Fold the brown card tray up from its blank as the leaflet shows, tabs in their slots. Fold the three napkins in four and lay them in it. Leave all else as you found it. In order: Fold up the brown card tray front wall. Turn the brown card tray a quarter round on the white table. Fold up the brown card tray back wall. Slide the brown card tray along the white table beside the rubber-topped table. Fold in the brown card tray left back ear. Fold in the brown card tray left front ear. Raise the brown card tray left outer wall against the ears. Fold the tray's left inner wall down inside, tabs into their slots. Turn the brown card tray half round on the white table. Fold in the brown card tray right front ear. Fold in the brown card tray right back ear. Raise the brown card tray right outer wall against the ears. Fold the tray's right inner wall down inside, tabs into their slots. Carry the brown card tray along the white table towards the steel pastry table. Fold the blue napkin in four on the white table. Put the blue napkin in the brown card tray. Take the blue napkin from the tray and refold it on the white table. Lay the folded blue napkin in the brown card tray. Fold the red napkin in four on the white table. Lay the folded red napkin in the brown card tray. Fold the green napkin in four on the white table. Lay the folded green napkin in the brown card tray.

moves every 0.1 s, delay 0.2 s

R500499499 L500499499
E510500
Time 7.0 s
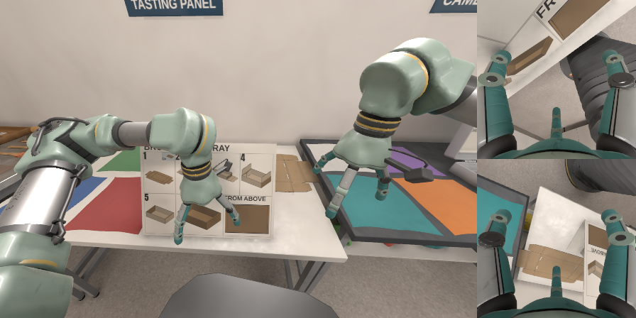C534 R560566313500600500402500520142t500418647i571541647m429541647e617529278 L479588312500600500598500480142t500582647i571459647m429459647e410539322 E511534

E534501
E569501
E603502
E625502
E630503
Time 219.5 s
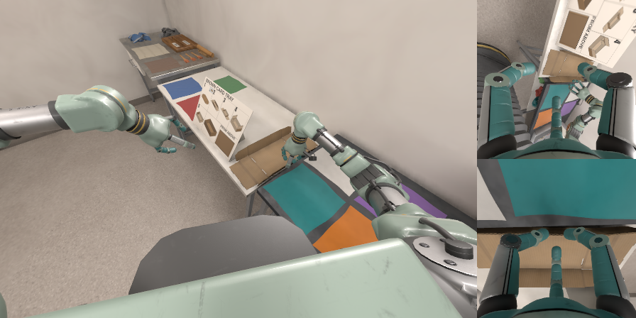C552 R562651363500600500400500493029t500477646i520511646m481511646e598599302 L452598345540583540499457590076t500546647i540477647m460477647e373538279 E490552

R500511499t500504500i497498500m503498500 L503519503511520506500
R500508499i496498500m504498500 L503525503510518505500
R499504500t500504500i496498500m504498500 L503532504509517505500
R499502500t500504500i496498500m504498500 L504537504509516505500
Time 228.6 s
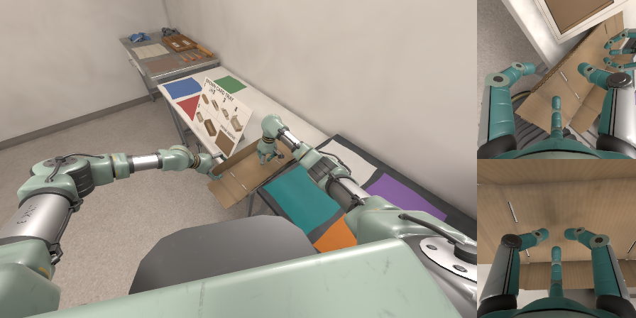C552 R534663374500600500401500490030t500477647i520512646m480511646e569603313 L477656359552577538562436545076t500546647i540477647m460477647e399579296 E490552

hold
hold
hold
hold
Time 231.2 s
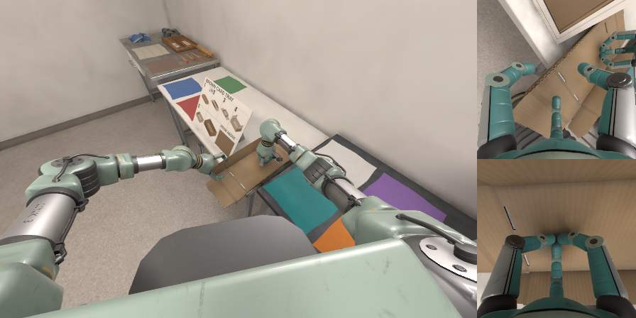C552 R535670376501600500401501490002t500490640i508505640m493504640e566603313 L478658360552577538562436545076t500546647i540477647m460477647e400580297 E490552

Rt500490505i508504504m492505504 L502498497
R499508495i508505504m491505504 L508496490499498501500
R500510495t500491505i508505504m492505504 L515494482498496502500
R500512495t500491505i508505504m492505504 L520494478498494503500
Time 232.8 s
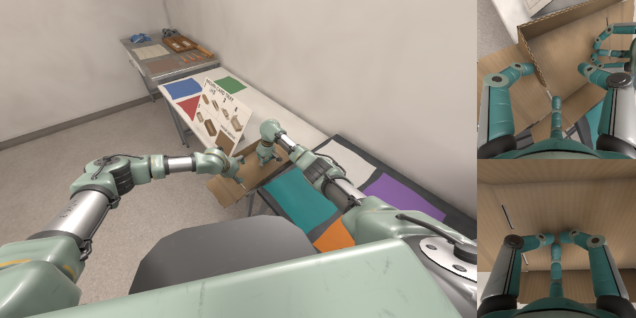C552 R534669377500600501401500490010t500487641i512506642m488506642e566604314 L500657355535585540556447564076t500546647i540476646m460477647e417586303 E490552

L510499518
L505499513i499502500
hold
Li500502500
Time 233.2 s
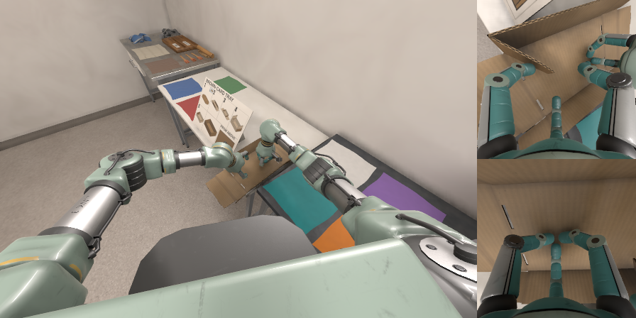C552 R534669377500600501401500490010t500487641i512506642m488506642e566604314 L505657361534585540555447565075t500546647i539477646m460477647e425585306 E490552

hold
Li501502500
Li501501500
hold
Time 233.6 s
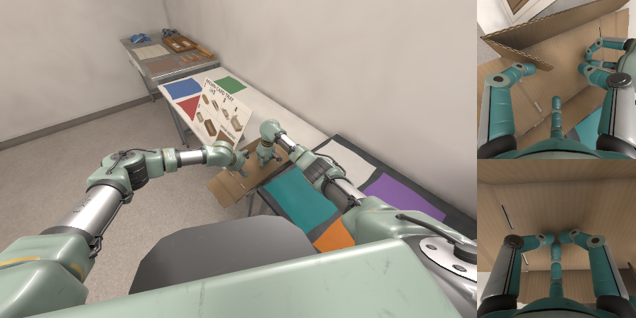C552 R534669377500600501401500490010t500487641i512506642m488506642e566604314 L505656362534585540555447565075t500546647i539477647m460477647e427585306 E490552

hold
L500501502i501500500
hold
Li502500500
hold
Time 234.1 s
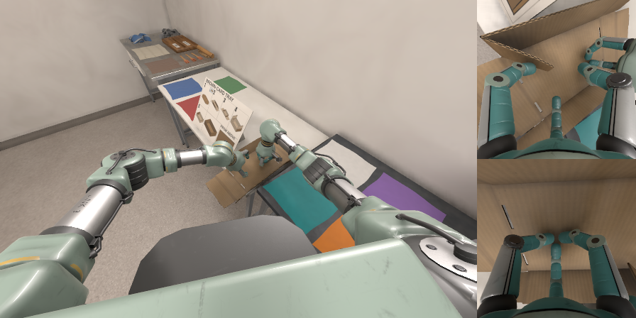C552 R534669377500600501401500490010t500487641i512506642m488506642e566604314 L505657362534585540555447565075t500546647i539478646m460477647e427585306 E490552

hold
Li502499500
L501500503500498500500
L501501509500495500500
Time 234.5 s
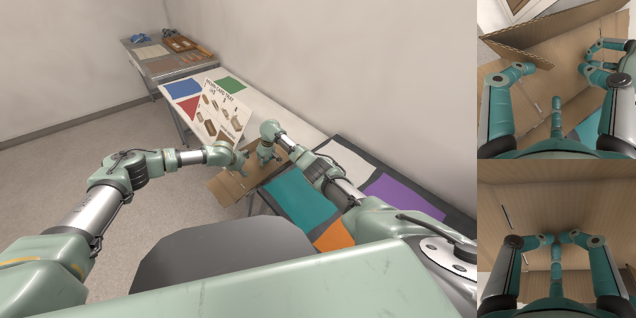C552 R534669377500600501401500490010t500487641i512506642m488506642e566604314 L505657363534585540555447565075t500546647i540478646m460477647e427585306 E490552

L501501513500492500500
L501501515
L500500512
hold
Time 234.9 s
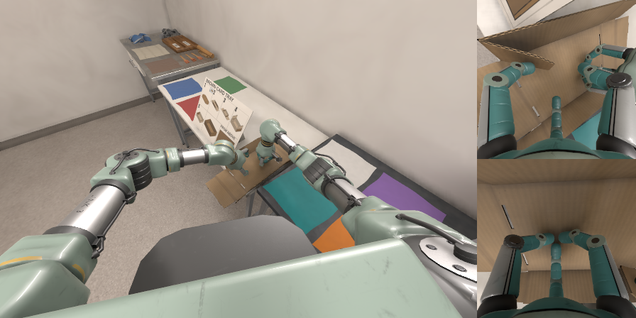C552 R534669377500600501401500490010t500487641i512506642m488506642e566604314 L505657365532585542551447568076t500546647i540477646m460477647e429585307 E490552

Li501500501
hold
Li500500501
hold
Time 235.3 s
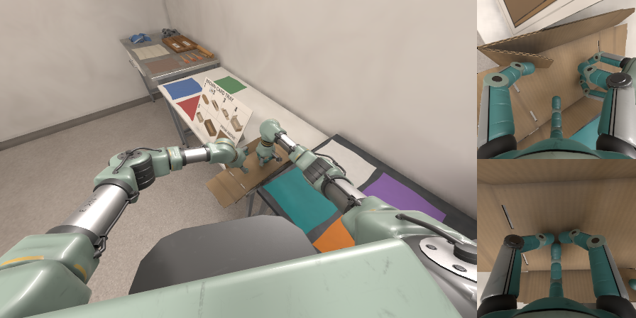C552 R534669377500600501401500490010t500487641i512506642m488506642e566604314 L505657368531585543550447569076t500546647i540477647m460477647e431585307 E490552

L500500499
L496499487500504500500
L491499471500510500500i500500499
L485499459500513500500
L481500455500512500500i500500499
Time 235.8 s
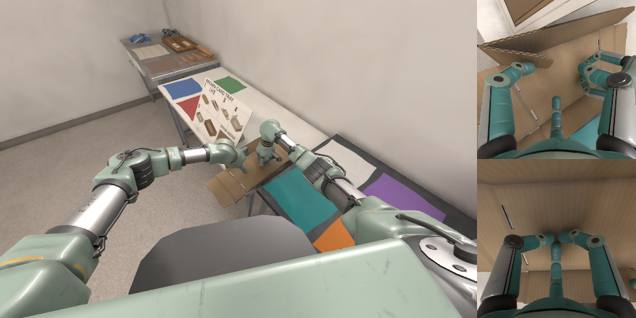C552 R534669377499600501401500490010t500487641i512506642m488506642e566604314 L505657366532585542551447568076t500546647i540477647m460477647e430585307 E490552

L479500457500509499500
L478500461500508500500
L479499464500507500500e466503484
L480499467500507500500e470503484
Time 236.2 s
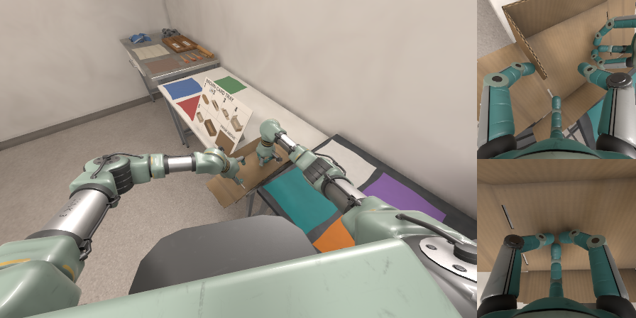C552 R534669377500600501401500490010t500487641i512506642m488506642e566604314 L499657352537584538559446560076t500546647i540477646m460477647e417585303 E490552

L482500468499506500500
L484500470499505500500
L487500470499505500500
L491500471500505500500
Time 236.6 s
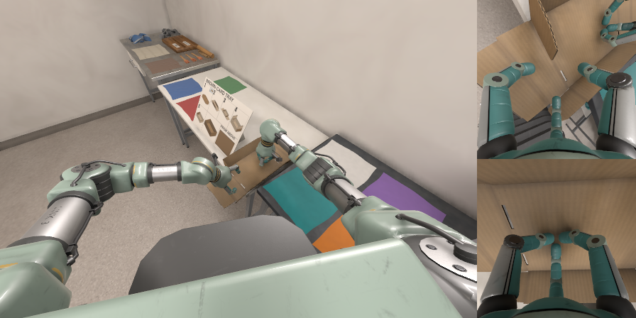C552 R534669377500600501401500490010t500487641i512506642m488506642e566604314 L492657341540584535564446555076t500546647i540477646m460477647e406586298 E490552

L496499471
L502500470
L509500471
L514500473
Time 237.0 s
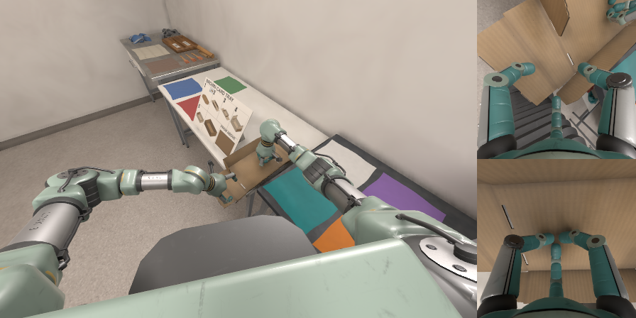C552 R534670377500600501401500490010t500487641i512506642m488506642e566604314 L489657331542584534566446552076t500546647i540477646m460477647e400587294 E490552

L519500478
L521500483
L523501488
L523500492
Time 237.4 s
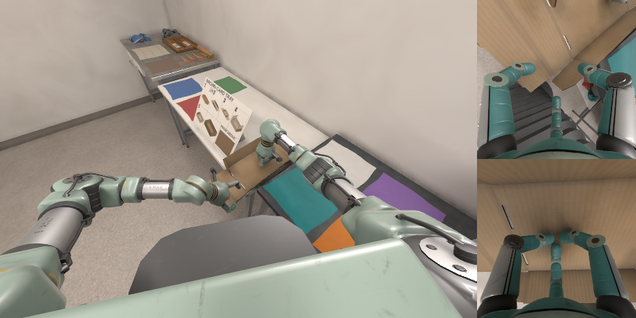C552 R534670377500600501401500490010t500487641i512506642m488506642e566604314 L493657322542584533567446552076t500546647i540477646m460477647e401591292 E490552

L518500495
hold
L504499500
hold
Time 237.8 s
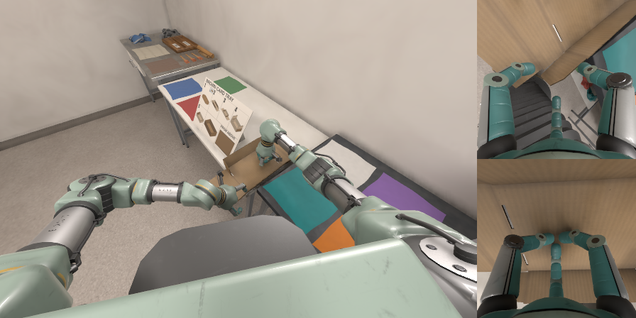C552 R534670377500600501401500490010t500487641i512506642m488506642e566604314 L499657319542584533567446552076t500546647i540477646m460477647e406594294 E490552

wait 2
L508502510500501500500
L515505519499502500500
L521507528
L520507529499503500500
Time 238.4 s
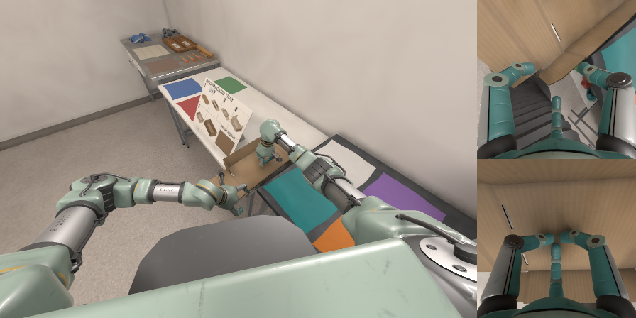C552 R534670377500600501401500490010t500487641i512506642m488506642e566604314 L500657320542584533567446552076t500546647i540477646m460477647e407594294 E490552

L507504526e511494509
L492501522500503500500e497491504
L482497521500503500500e488488502
L480495523500504500500
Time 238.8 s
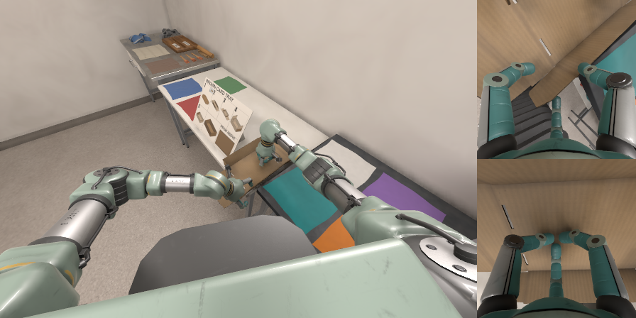C552 R534670377500600501401500490010t500487641i512506642m488506642e566604314 L506660329543585531568447550076t500546647i540477646m460477647e414592299 E490552

L485495526500504500500
L490495528500504500500
L497495528500504500500m502500500
L502495528500504500500
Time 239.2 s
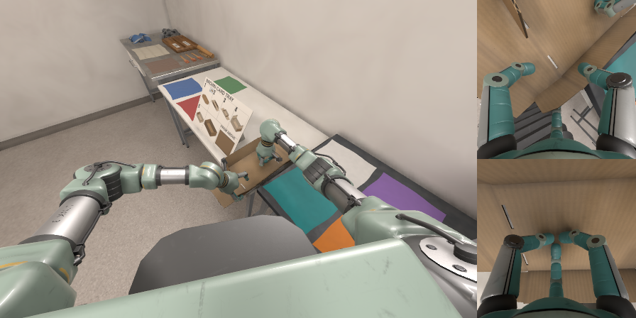C552 R534669377500600501401500490010t500487641i512506642m488506642e566604314 L501659336544585529570447548077t500546647i540477646m459477647e411587300 E490552

L507496526500504500500
L511497525500504500500m503502499
L516498522500504500500
L519499520500503500500m503502499
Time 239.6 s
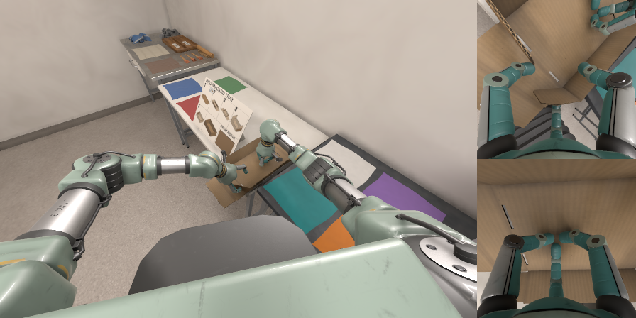C552 R534669377500600501401500490010t500487641i512506642m488506642e566604314 L501657345546585527572447545077t500546647i540477646m458476647e413582303 E490552

L522499516501503500500m503502500
L523500512501503500500
L523501508
L523502504m501502500
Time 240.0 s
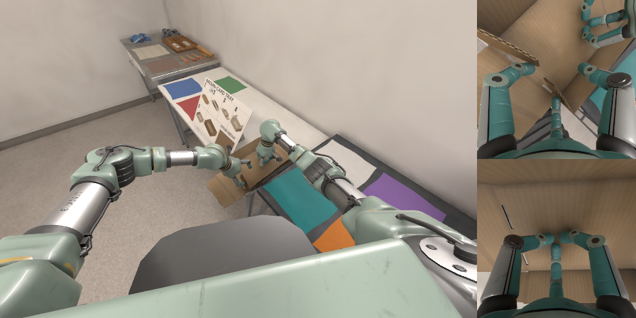C552 R534669377500600501401500490010t500487641i512506642m488506642e566604314 L506657351547585525574447541076t500546647i540477646m460476646e421580307 E490552

L521503501
L519503499
L513502499500500500500m499501500
hold
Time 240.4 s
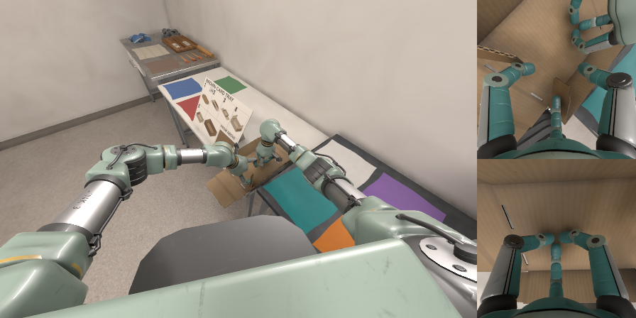C552 R534669377500600501401500490010t500487641i512506642m488506642e566604314 L514657353547585525575447540075t500546647i540477646m462477646e428581308 E490552

L502500499m498501501
hold
hold
Lm498500500
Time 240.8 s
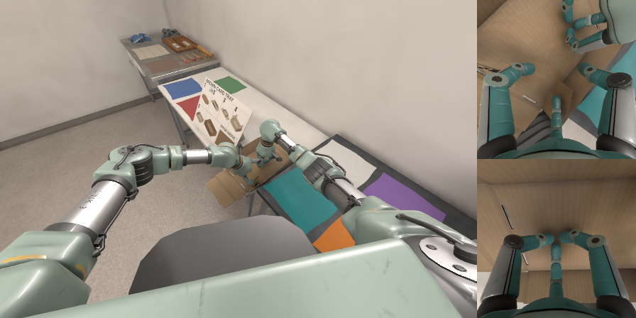C552 R534669377500600501401500490010t500487641i512506642m488506642e566604314 L517658353547585525575447540075t500546647i540477646m462478646e431582308 E490552

hold
L492499499500499500500m498499500
L477496496500497501500i500500501m498499500
L462495492500494501500
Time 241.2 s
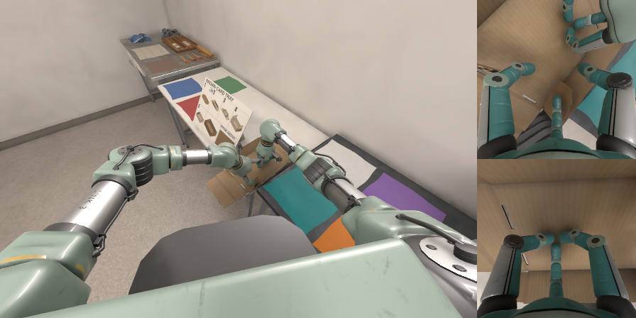C552 R534669377500600501401500490010t500487641i512506642m488506642e566604314 L517658353547585525575447539075t500546647i540477646m461478647e431582308 E490552

L453496488500491501500m498498500
L450499483499488500500i506495500
L452502480499487499500i509493500m500499500
L458501475499490498500t500506500i511493500m495497500
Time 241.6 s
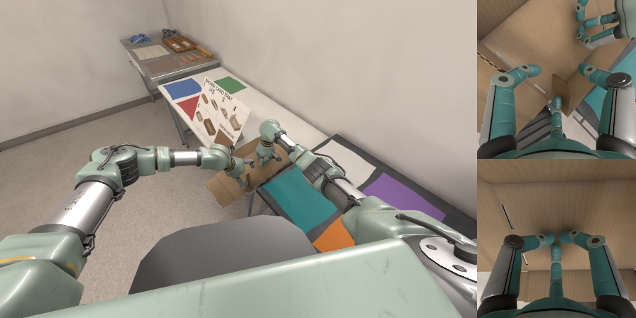C552 R533669377499600501401499490010t500487641i512506642m488506642e565604314 L506656350544585529573448544072t500546647i534481647m459477647e422580307 E490552

L461502474501494498500t500512500i512493500m491494500
L462504473501497498500i509495500m491495500
L463505474502499498500e459509470
L463506475501500498500e461509469
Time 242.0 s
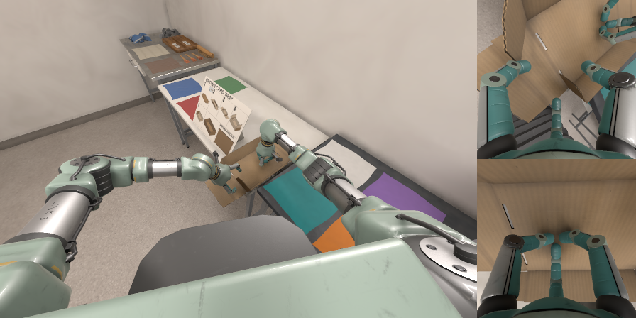C552 R534669377500600501401500490011t500487641i512506642m488506642e566604314 L492657342542584533567446552092t500554647i547472647m454473647e407583300 E490552

L464508475502500498500e463508468
L465512475502500497500t500508500i507496500m493496500e466508467
L467516475503500497500t500514500i514492500m486492500e468510464
L468520475503500496500t500523500i519489500m480489500e471513461
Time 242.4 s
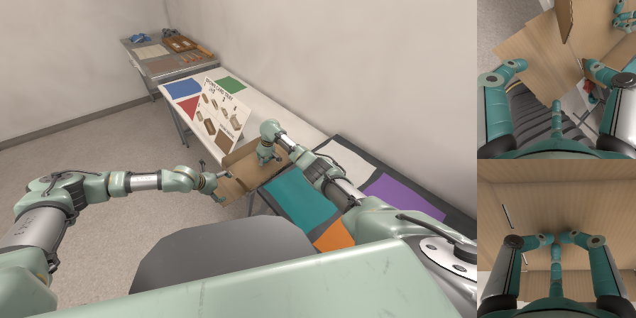C552 R534669377500600501401500490011t500487641i512506642m488506642e566603314 L479659334544583535565444551100t500558647i550471647m450471647e394585290 E490552

L469522475503500495500m485491499e474514460
L470524476503500495500t500509500i508496499
L472525477504500495500t500502500
L476525480504500496500
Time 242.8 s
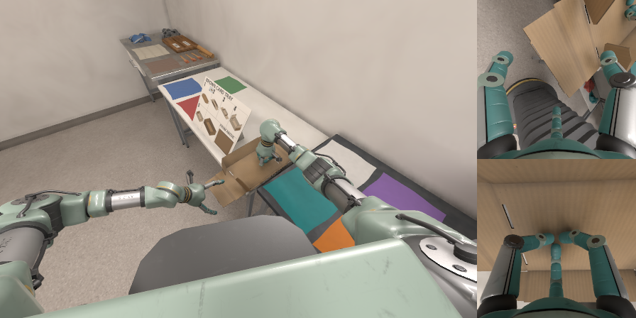C552 R534669377500600501401500490011t500487641i512506642m488506642e566604314 L468666326548579538562439549142t500582647i570459647m430460647e384589278 E490552

L480525483503500496500
L484524486503500497500
L487523488503500497500
L489523490503500497500
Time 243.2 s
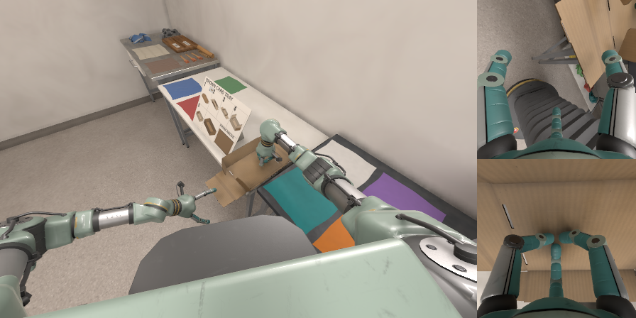C552 R534669377500600501401500490011t500487641i512506642m488506642e566604314 L460674320552575541559434547142t500582647i571459647m429459646e378594266 E490552

L491523492502500497500
L494522495502500497500
L497522497
L501520500
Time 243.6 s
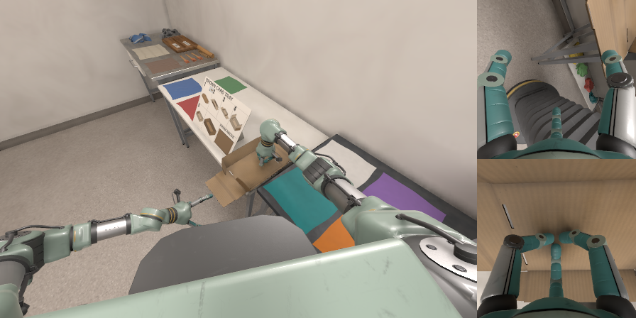C552 R534669377500600501401500490011t500487641i512506642m488506642e566604314 L456682317555572543556430545142t500582647i571459647m429459646e377598260 E490552

L505518502
L508514506
L511510508
L513506511
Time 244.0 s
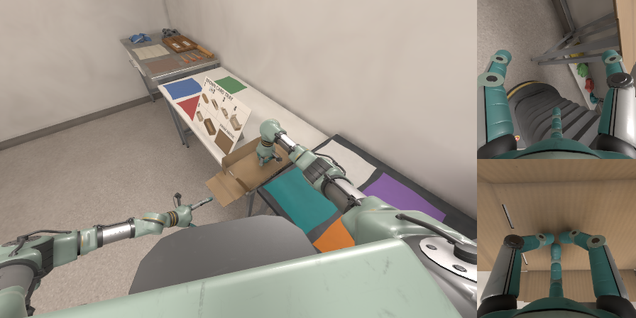C552 R534669377500600501401500490011t500487641i512506642m488506642e566604314 L456688317556571544555429544142t500582647i571459647m429459646e380602258 E490552

L515503511
L513501510
L509500506
hold
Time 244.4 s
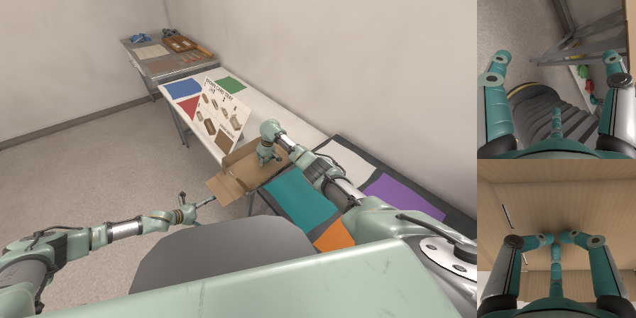C552 R534669377500600501401500490011t500487641i512506642m488506642e566604314 L460691320556571544555429544142t500582647i571459647m429459646e383605261 E490552

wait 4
L502499500
hold
hold
L497495499t500495500i496502500m504502500
L492491497500501501500t500488500i489506500m511506500
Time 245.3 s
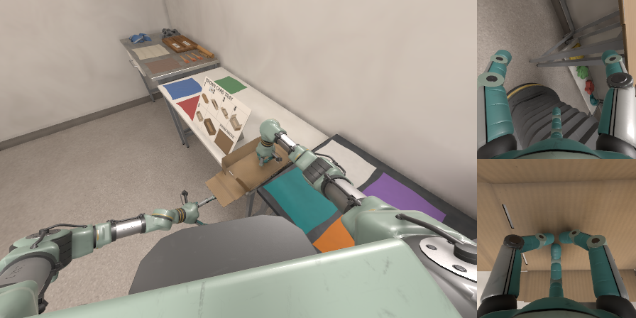C552 R534669377500600501401500490011t500487641i512506642m488506642e566604314 L462691321555571544555429544142t500582647i571459647m429459646e385605262 E490552

L488487497m511506500
L489485497499502500500i497502500m500501500
L493488499t500495501i491505502m509506502
Lt500503500i498501500m502501500e495487510
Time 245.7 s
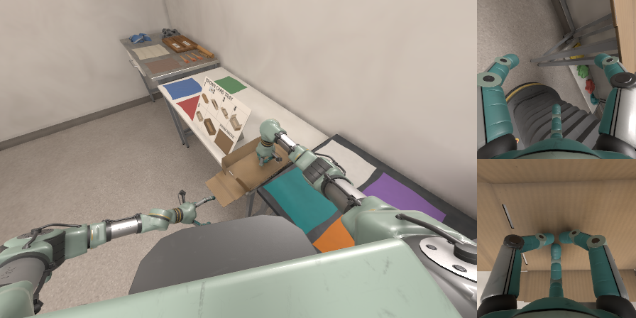C552 R534669377500600501401500490011t500487641i512506642m488506642e566604314 L459688320555571544556430543125t500571647i561465647m440465647e383603262 E490552

Lt500500499e500491512
Lt500499499i500500499m500500499e501490514
Lt500485501i483510501m517510501e502491514
Lt500498500i501499500m499500500e502491514
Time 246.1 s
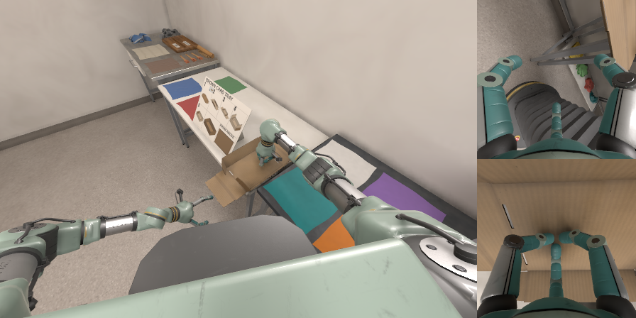C552 R534669377500600501401500490011t500487641i512506642m488506642e566604314 L458686320556571542556430543121t500571647i558467647m442466647e381599264 E490552

Le502491514
Le503491514
Li504498499e503490515
Le504490515
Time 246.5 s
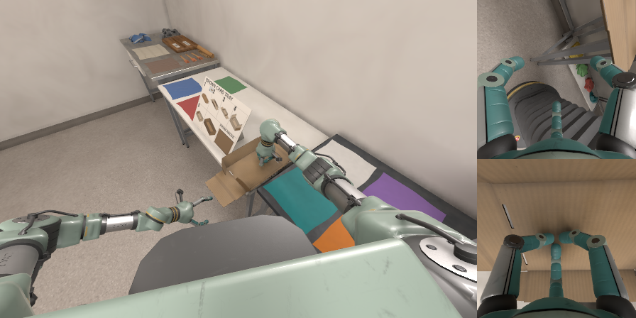C552 R534669377500600501401500490011t500487641i512506642m488506642e566603314 L458686320556571542556430543115t500566647i557467648m443468648e381596268 E490552

Le505490516
Le506490517
Le506489517
L501493502500500501500t500491500i494503500m506503500
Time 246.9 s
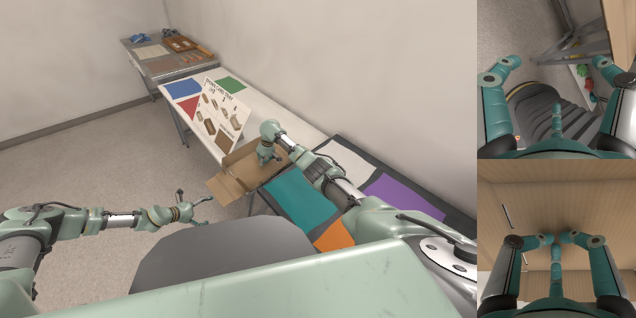C552 R534669377500600501401500490011t500487641i512506642m488506642e566604314 L458686320556571542556430543119t500568647i559466647m441466647e382593273 E490552

L500482504t500487500i491505500m509505500e502477520
L499471506499500502500i491505500m509505500e499467522
L499463508i491505500m509505500e498460523
L501460511498500502500t500497500i491505500m509505500e500458523
